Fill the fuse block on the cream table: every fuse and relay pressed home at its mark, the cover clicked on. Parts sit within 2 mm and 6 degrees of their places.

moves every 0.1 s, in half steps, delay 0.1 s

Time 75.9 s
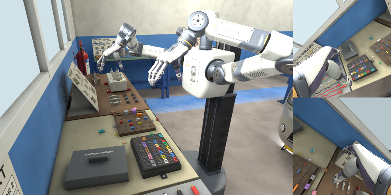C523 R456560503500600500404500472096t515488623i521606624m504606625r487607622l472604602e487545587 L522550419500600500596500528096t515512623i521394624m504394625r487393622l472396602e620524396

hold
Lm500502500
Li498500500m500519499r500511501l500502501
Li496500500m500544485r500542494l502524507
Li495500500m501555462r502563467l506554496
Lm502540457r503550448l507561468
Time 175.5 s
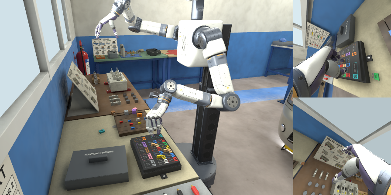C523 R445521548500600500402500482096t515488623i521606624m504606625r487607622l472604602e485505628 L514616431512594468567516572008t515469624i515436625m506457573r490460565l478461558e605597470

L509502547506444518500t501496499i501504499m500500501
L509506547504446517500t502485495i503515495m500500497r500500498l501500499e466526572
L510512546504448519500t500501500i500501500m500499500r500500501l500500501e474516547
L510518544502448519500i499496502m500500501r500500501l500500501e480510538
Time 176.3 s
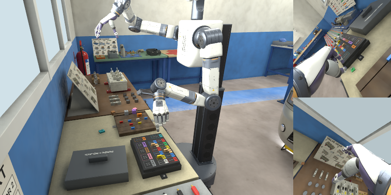C523 R445521548500600500402500482096t515488623i521606624m504606625r487607622l472604602e485505628 L518622449504597478495522597005t515468624i516439626m506456575r490460566l478461560e594605495

L501512513499482506500
L501506504500492502500
hold
hold
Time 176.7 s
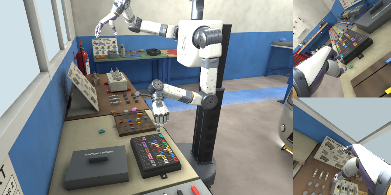C523 R445521548500600500402500482096t515488623i521606624m504606625r487607622l472604602e485505628 L518624451504597477486523596005t515468624i516439626m506456575r490460566l478461560e593605499

hold
hold
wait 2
L492512498
L482524496
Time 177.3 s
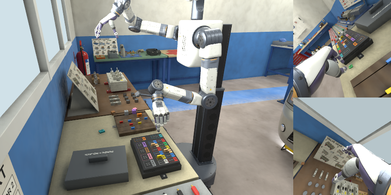C523 R445521548500600500402500482096t515488623i521606624m504606625r487607622l472604602e485505628 L518625451504597477486523596005t515468624i516439626m506456575r490460566l478461560e593605499

L482530496502500500500
L490528498
L496522499
L500516502
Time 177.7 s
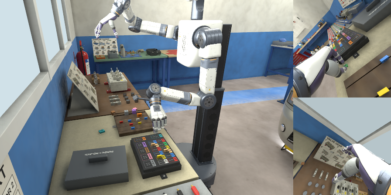C523 R445521548500600500402500482096t515488623i521606624m504606625r487607622l472604602e485505628 L515630450504597478486522597005t515468624i516439626m506456575r490460566l478461560e591605499

L500508500
hold
Lt500496501i500506500
hold
Lt500495500i501507500
